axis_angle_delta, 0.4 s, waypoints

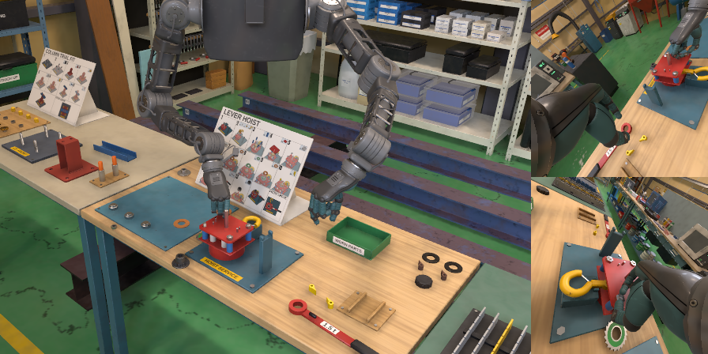R 438 -102 85, 0 2 -100, 98 20 0, 4, tips 18 34 106, 18 62 107, 7 44 68, -10 40 60. L 667 165 214, -1 0 -100, -32 95 1, 17, tips 15 -25 125, 15 -70 125, 6 -43 74, -10 -40 66. Base. Camera 1833 -68 947, -88 6 -46, 6 100 2

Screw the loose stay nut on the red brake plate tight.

right position: -0.1 -0.2 0.0; rotation: -0.02 0.01 -1.00 27.6; gripper: 0.0; thumb: 0.0 0.7 -0.3; index: 0.1 -0.7 -0.3; middle: 0.0 0.0 -0.3; ring: 0.0 0.1 -0.2
left position: 0.0 0.0 0.0; rotation: 0.37 -0.36 0.86 0.7; thumb: 0.0 0.0 0.0; index: 0.0 0.1 0.0; middle: 0.0 0.0 0.0; ring: 0.0 0.0 0.0
base: 0.0 0.0 0.0
